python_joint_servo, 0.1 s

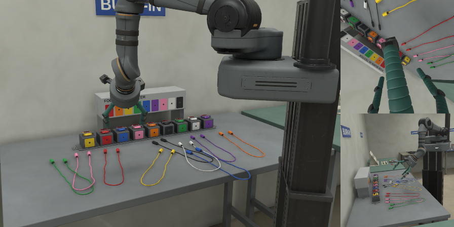R joints -66 85 65 110 65 -50 98, 517 -164 190, 28 -67 -69, -27 64 -72, 128. Torso joints 938. Base. Camera 113 973 526, 19 -95 -26, -98 -20 0
arm.servo_j([-1.146, 1.487, 1.140, 1.919, 1.132, -0.875, 1.704])
arm.gripper.move(0.128)
torso.move(0.938)
base.move(0.000, 0.000, 0.000)

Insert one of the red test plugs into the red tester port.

arm.servo_j([-1.130, 1.484, 1.201, 1.870, 1.110, -0.884, 1.722])
arm.gripper.move(0.088)
